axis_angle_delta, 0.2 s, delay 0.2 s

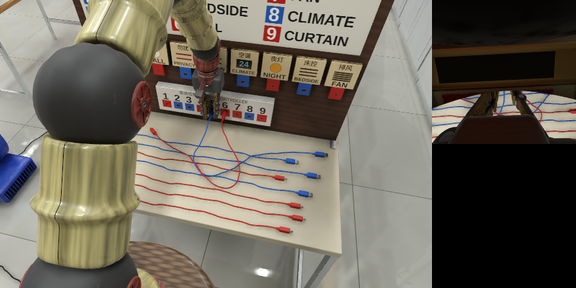R 735 -17 103, 11 -1 -99, -8 -100 0, 23. Camera -42 -175 820, 66 12 -74, 17 -99 -1

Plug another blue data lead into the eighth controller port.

position: -2.6 -0.9 2.3; rotation: -0.04 0.08 -1.00 6.6
